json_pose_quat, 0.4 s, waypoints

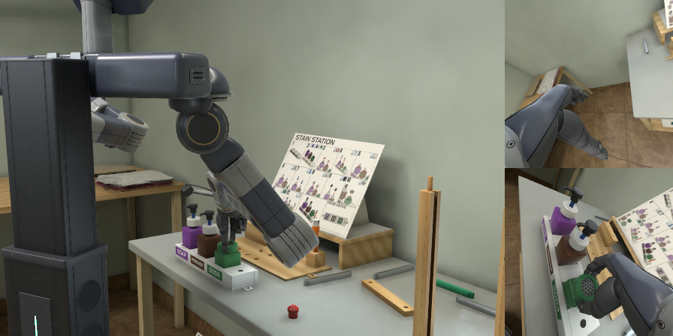R 429 -75 99, 0 1 -100, 96 29 0, 48, tips 12 15 124, 25 76 125, 7 79 126, -10 43 56, -22 42 51. L 543 458 328, 0 0 -100, -100 0 0, 96, tips 15 12 123, 21 -106 124, 4 -106 125, -13 -107 122, -28 -104 102. Base. Camera -867 -786 564, 89 43 -17, 44 -90 0
{"right": {"position": [0.429, -0.075, 0.099], "rotation": [0.002, -0.595, -0.804, -0.003], "gripper": 0.048, "thumb": [0.012, 0.015, 0.124], "index": [0.025, 0.076, 0.125], "middle": [0.007, 0.079, 0.126], "ring": [-0.010, 0.043, 0.056], "little": [-0.022, 0.042, 0.051]}, "left": {"position": [0.543, 0.458, 0.328], "rotation": [0.000, -0.707, 0.707, -0.001], "gripper": 0.096, "thumb": [0.015, 0.012, 0.123], "index": [0.021, -0.106, 0.124], "middle": [0.004, -0.106, 0.125], "ring": [-0.013, -0.107, 0.122], "little": [-0.028, -0.104, 0.102]}, "base": [0.000, 0.000, 0.000]}

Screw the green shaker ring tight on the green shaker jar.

{"right": {"position": [0.430, -0.075, 0.098], "rotation": [0.000, -0.717, -0.697, -0.002], "gripper": 0.032, "thumb": [0.022, 0.042, 0.119], "index": [0.023, 0.064, 0.123], "middle": [0.006, 0.064, 0.122], "little": [-0.022, 0.042, 0.050]}, "left": {"position": [0.543, 0.459, 0.328]}}
